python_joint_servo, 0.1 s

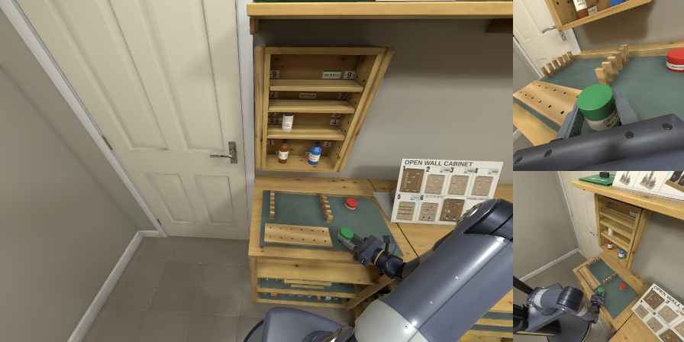R joints 42 61 103 -94 -76 -164, 477 -84 898, 64 72 -25, 75 -67 1, 47. Torso joints 528. Base. Camera 23 175 1563, 73 20 -65, 26 -97 0
arm.servo_j([0.731, 1.063, 1.803, -1.644, -1.324, -2.862])
arm.gripper.move(0.047)
torso.move(0.528)
base.move(0.000, 0.000, 0.000)

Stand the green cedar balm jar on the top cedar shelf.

arm.servo_j([0.730, 1.061, 1.802, -1.644, -1.324, -2.859])
arm.gripper.move(0.037)
